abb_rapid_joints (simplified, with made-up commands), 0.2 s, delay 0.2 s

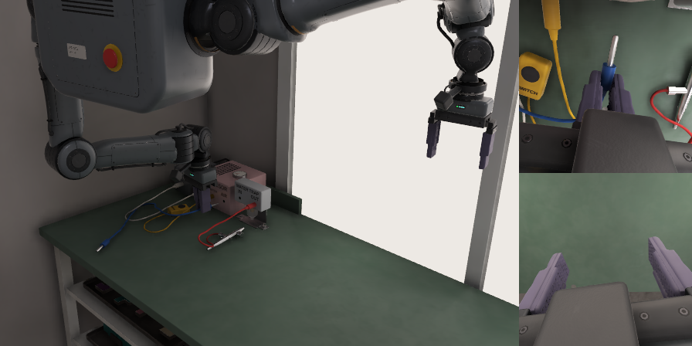R joints -8 111 -7 109 -68 14 112, 359 -536 366, 0 0 -100, 0 -100 0, 94. L joints -8 0 -18 97 25 -84 -23, 380 154 51, 7 -2 -100, -27 -96 0, 12. Torso joints 594. Base. Camera -787 -846 784, 76 53 -38, 57 -82 1
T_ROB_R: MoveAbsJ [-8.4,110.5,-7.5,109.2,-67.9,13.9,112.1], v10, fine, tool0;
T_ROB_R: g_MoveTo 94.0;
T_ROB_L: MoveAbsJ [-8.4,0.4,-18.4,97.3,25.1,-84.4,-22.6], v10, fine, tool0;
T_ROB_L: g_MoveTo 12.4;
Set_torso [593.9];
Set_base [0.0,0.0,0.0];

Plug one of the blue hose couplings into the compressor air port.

T_ROB_L: MoveAbsJ [-5.1,-1.3,-18.4,93.1,30.9,-83.5,-23.4], v100, fine, tool0;
T_ROB_L: g_MoveTo 0.2;
Set_base [0.2,0.0,0.0];
